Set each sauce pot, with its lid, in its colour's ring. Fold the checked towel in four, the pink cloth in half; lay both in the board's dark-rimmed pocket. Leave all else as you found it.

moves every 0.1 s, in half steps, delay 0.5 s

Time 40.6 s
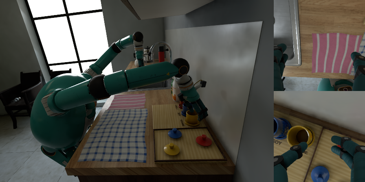C522 R555588389534594511529500404046t500468646i512531647m488531647e461542380 L501565513500600500491500400126t500575645i512426647m488426647e455523570

Rt500498501i500500501m500500501
Rt500498501
hold
R500506500t500500501i500499499
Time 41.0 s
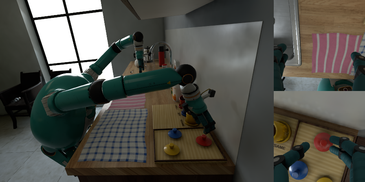C522 R554591372533594509525501403037t500473644i512527646m488527646e462546378 L501565513500600500491500400126t500575645i512426647m488426647e455523570

R502514500t500505499i500495499m500496499
R502524500t500502500i500498500m500499500
R504532502t500506498i500495499m500495499
R502534500t500501500i500499500m500499500
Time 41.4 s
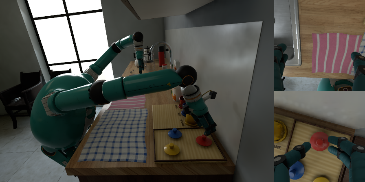C522 R554591370533594508525500403035t500474645i512526647m488526646e462547378 L501565513500600500491500400126t500575645i512426647m488426647e455523570

R502530500t500506499i500496499m500496499
R500522500t500498501i500502501m500500501
R500514500t500497501m500501501
R500506500
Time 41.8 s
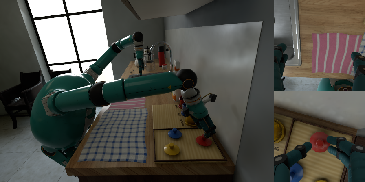C522 R554595370533594508525500403030t500476645i512523646m488524646e462548377 L501565513500600500491500400126t500575645i512426647m488426647e455523570

hold
hold
Rt500504500i500495500m500496500
Rt500511500i500489500m500489500
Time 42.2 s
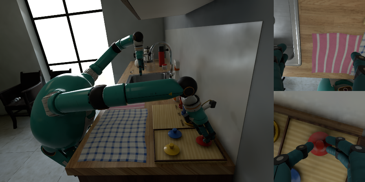C522 R555601371533594508525500403026t500479645i512521646m488522646e461551375 L501565513500600500491500400126t500575645i512426647m488426647e455523570

Rt500503499i500497499m500497499
Rt500502500i500497500m500497500
Rt500501500i500499500m500499500
Rt500507499i500494499m500494499
Rt500502500i500497500m500497500
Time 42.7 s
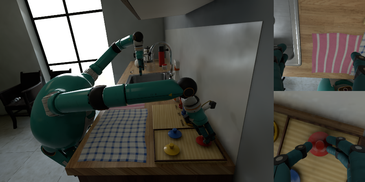C522 R555601371533594508525500403025t500479645i512520647m488521647e461551374 L501565513500600500491500400126t500575645i512426647m488426647e455523570

Rt500501499i500498499m500498499
Rt500506498i500495498m500495498
Rt500511496i500492497m500492497
R500498500t500511495i500492497m500492497
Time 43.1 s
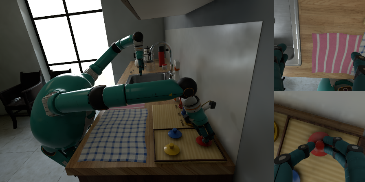C522 R555601371533594508525500403015t500483645i512515647m488516647e461551374 L501565513500600500491500400126t500575645i512426647m488426647e455523570

R500488500t500511496i500492497m500491497
R500474502m500490497
R502454506
R501438514
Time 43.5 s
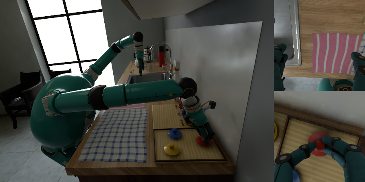C522 R555601370533594508525500403011t500486645i512513646m488514646e461551374 L501565513500600500491500400126t500575645i512426647m488426647e455523570

R501436534
R500446554
R501466574e499468520
R501482586e495468518
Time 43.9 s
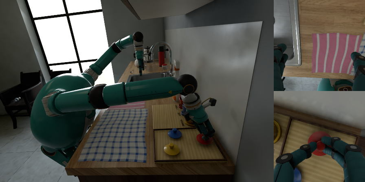C522 R555597371533594508525500403009t500487644i512512646m488514646e461550375 L501565513500600500491500400126t500575645i512426647m488426647e455523570

R500494594
R500500598
R500500598
R500500596502500500500
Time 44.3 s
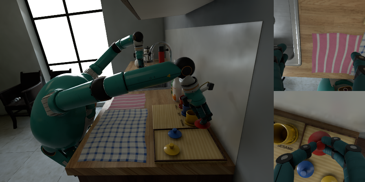C522 R555585380533594508525500403009t500487645i512512646m488514646e462545381 L501565513500600500491500400126t500575645i512426647m488426647e455523569

R500500598e510490544
R502500596e508490552
R500500594
R501500584
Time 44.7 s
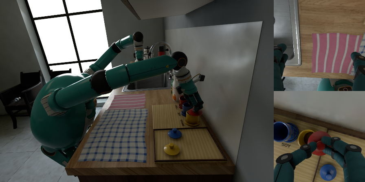C522 R555583400533594508524500403009t500487645i512512646m488514646e462539385 L501565513500600500491500400126t500575645i512426647m488426647e455523569

R502500562
R501502540
R499500520
hold
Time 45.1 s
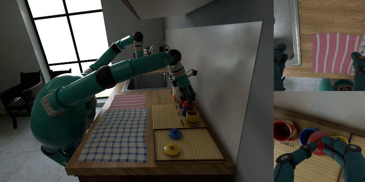C522 R556583422533594509524500403009t500487645i512512646m488514646e465537395 L501565513500600500491500400126t500575645i512426647m488426647e455523569

hold
hold
hold
hold
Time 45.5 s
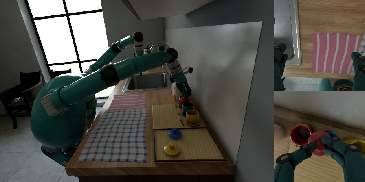C522 R556584434533594508524500403009t500487645i512512646m488514646e467538404 L501565513500600500491500400126t500575645i512426647m488426647e455523569

R500502498
hold
Ri500493498m500489496
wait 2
R502500510
R503502522
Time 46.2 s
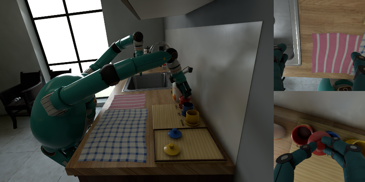C522 R556584434533594509524500403009t500487645i512512646m488514646e467538404 L501565513500600500491500400126t500575645i512426647m488426647e455523569

R507504540
R508506554
R508508550
R507510538
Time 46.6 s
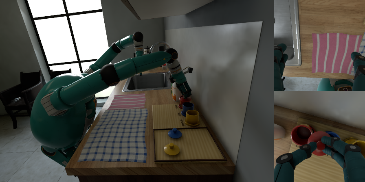C522 R556584434533594509524500403009t500487645i512512646m488513646e467538404 L501565513500600500491500400126t500575645i512426647m488426647e455523569

R503514522
R502516508
R500512500
R500510500
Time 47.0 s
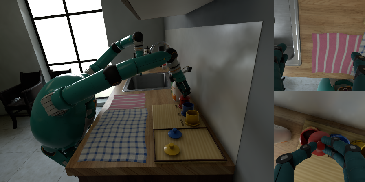C522 R557585442533594509524500403009t500487645i512512646m488513646e468541412 L501565513500600500491500400126t500575645i512426647m488426647e455523569

hold
hold
R502500500500500500500
hold
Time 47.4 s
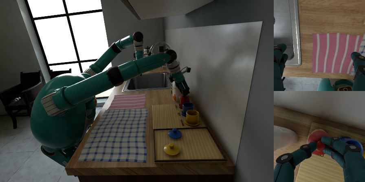C522 R558587448533594509524500403008t500487645i512512646m488514647e469544418 L501565513500600500491500400126t500575645i512426647m488426647e455523569

hold
R500502500
R500500500m500488495
hold
hold
